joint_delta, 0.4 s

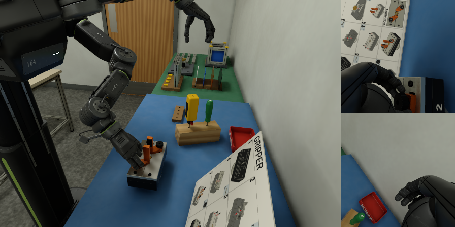R joints 106 -10 -90 48 77 -71 45, 623 141 441, 2 -1 -100, 96 29 1, 58, tips 12 4 105, 18 74 106, 3 75 106, -11 75 102, -23 77 91. L joints 62 -6 -100 81 18 -77 52, 470 -147 107, 28 34 -90, -77 64 1, 26, tips 14 -21 104, 21 -59 105, 5 -60 105, -8 -33 49, -18 -34 44. Torso joints 875. Base. Camera 646 -591 570, -13 85 -51, 99 16 3

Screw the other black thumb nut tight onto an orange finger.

R500497500496500500499501t500500500i500500500m500500500r500500500l500499500 L590494398522568556566480t500486497i498507499m500506498r499499503l501500503 B500500500
